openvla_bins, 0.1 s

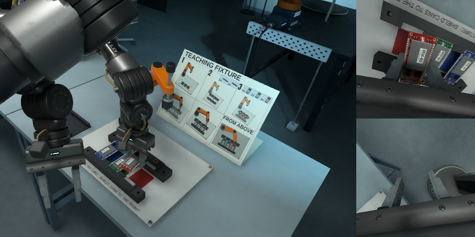R -246 171 616, 8 98 18, -94 13 -32, 50. L -137 131 919, -11 78 62, -85 -40 35, 44. Base. Camera 758, 10 -78 -62

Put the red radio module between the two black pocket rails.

128 128 128 128 128 128 116 130 133 130 129 131 130 74 128 128 128
